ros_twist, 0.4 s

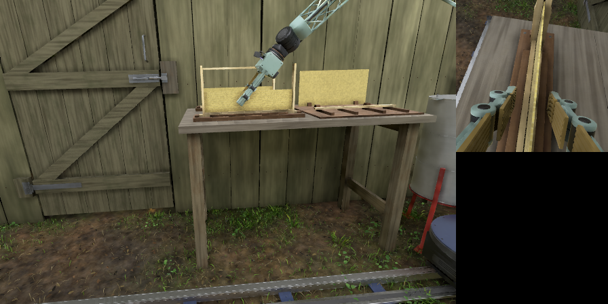R 975 -643 892, 62 -16 -77, -24 -97 1, 50. Base. Camera 1434 490 1007, -31 -90 -30, -94 33 -3

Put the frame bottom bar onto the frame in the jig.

twist: {linear: {x: -0.043, y: 0.003, z: 0.172}, angular: {x: 0.00, y: 0.00, z: 0.00}}
gripper: {position: 0.050}
cmd_vel: {linear: {x: 0.000, y: 0.000}, angular: {z: 0.000}}
